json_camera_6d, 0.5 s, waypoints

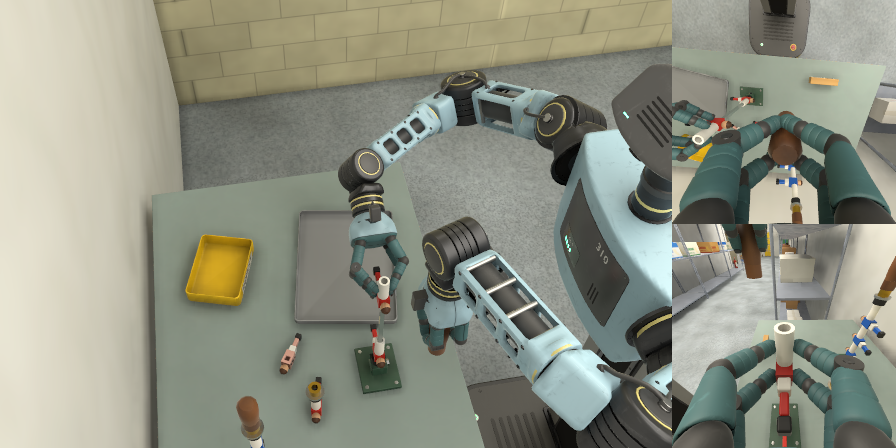R 81 111 1303, 16 94 -29, -99 14 -9, 14, tips 18 -14 130, 19 16 131, -19 15 130, -19 -15 131. L 156 164 1137, 0 60 80, 23 78 -58, 0, tips 21 3 127, 19 -8 130, -19 -5 128, -19 6 129. Base. Camera 1403, -1 -60 -80
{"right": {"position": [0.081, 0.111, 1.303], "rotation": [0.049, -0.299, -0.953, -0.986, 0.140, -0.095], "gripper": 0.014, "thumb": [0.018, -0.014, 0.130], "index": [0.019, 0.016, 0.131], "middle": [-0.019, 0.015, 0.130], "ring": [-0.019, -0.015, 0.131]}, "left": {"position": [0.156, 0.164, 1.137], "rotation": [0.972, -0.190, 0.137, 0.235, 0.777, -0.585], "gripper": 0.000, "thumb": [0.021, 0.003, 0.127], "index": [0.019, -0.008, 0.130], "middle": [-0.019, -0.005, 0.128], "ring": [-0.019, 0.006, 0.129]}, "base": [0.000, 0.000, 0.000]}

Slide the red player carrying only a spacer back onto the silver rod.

{"right": {"position": [0.082, 0.171, 1.382], "rotation": [0.054, -0.298, -0.953, -0.984, 0.145, -0.102], "gripper": 0.000, "thumb": [0.018, -0.007, 0.128], "index": [0.019, 0.003, 0.126], "middle": [-0.019, 0.003, 0.126], "ring": [-0.019, -0.002, 0.126]}, "left": {"position": [0.156, 0.164, 1.137], "rotation": [0.972, -0.191, 0.137, 0.235, 0.776, -0.585], "gripper": 0.000, "thumb": [0.018, -0.019, 0.112], "index": [0.019, 0.031, 0.097], "middle": [-0.019, 0.031, 0.098], "ring": [-0.019, -0.031, 0.098]}, "base": [0.000, 0.000, 0.000]}
